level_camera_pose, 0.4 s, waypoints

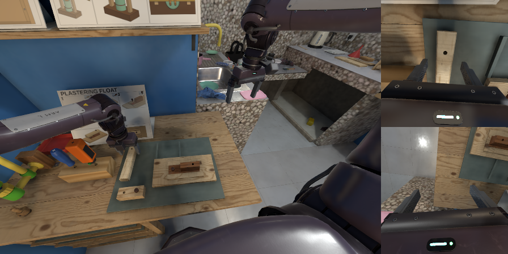R 207 284 450, 0 100 0, -94 0 -34, 110. L -300 537 354, 0 100 0, 100 0 7, 73. Base. Camera 586, 0 71 70, 100 0 0
R552571363500600500406500466110 L425634338500600500600500507073 B500500500

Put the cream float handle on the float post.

L425640339500600501600500507073
